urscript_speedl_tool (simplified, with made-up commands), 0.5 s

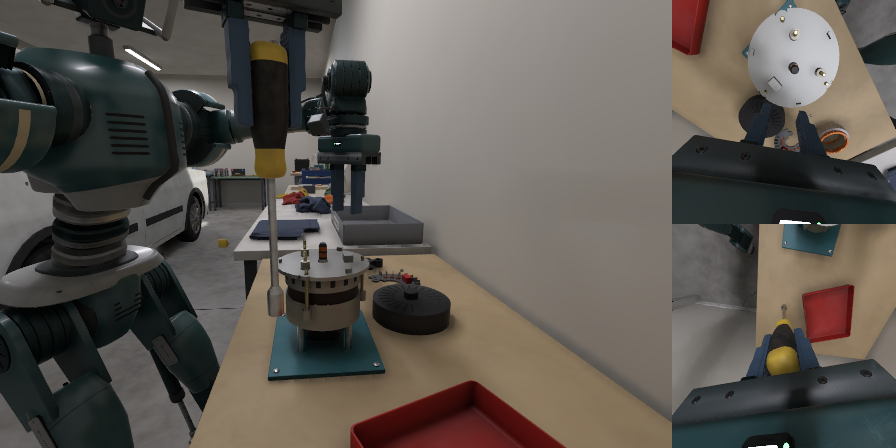R -55 -38 280, 0 100 2, 89 -1 46, 29. L 20 81 582, 0 100 1, -67 -1 74, 36. Base. Camera 327, 0 19 98, 100 0 0

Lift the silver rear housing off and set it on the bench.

right: speedl(in_tool([0.000, 0.000, 0.000, 0.00, 0.00, 0.00]), a=5)
right: rq_move(255)
left: speedl(in_tool([0.025, -0.034, 0.079, 0.00, -0.01, 1.13]), a=5)
left: rq_move(171)
set_base([0.000, 0.000, 0.000])
